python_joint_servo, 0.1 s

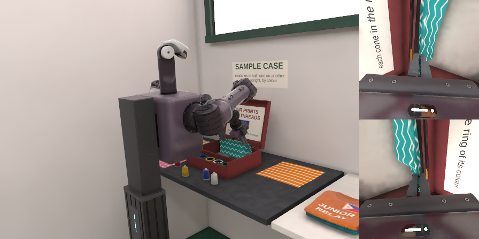R joints 106 -11 -122 66 -58 1 80, 617 89 126, 47 1 -88, 88 1 47, 3. L joints 110 48 -123 97 -52 -11 48, 613 258 125, 47 1 -88, -88 -2 -47, 3. Torso joints 708. Base. Camera -653 -1048 653, 57 79 -21, 80 -60 -8
right.servo_j([1.855, -0.194, -2.126, 1.150, -1.013, 0.009, 1.398])
right.gripper.move(0.003)
left.servo_j([1.914, 0.840, -2.139, 1.701, -0.910, -0.190, 0.846])
left.gripper.move(0.003)
torso.move(0.708)
base.move(0.000, 0.000, 0.000)

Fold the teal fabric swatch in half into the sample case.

right.servo_j([1.839, -0.186, -2.117, 1.177, -1.016, -0.036, 1.411])
right.gripper.move(0.006)
left.servo_j([1.901, 0.854, -2.145, 1.723, -0.894, -0.215, 0.846])
left.gripper.move(0.005)
